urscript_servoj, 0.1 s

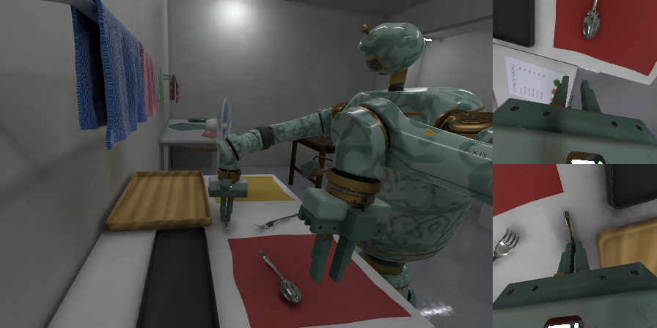R joints 80 17 -78 81 106 -112 10, 536 -65 23, 4 0 -100, 100 -3 4, 6. L joints 77 70 -58 117 124 -120 -5, 451 352 139, 13 0 -99, -99 -1 -13, 24. Torso joints 299. Base. Camera 652 645 386, -23 -94 -26, -97 22 6
servoj([1.4003, 0.2951, -1.3691, 1.4158, 1.8537, -1.9620, 0.1783]) # right
rq_move(242) # right
servoj([1.3360, 1.2231, -1.0196, 2.0339, 2.1575, -2.0998, -0.0897]) # left
rq_move(201) # left
set_torso([0.299])
set_base([0.000, 0.000, 0.0000])

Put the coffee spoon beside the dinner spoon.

servoj([1.4395, 0.2819, -1.3758, 1.4316, 1.9050, -1.9927, 0.2251]) # right
rq_move(244) # right
set_base([0.000, 0.000, -0.0001])
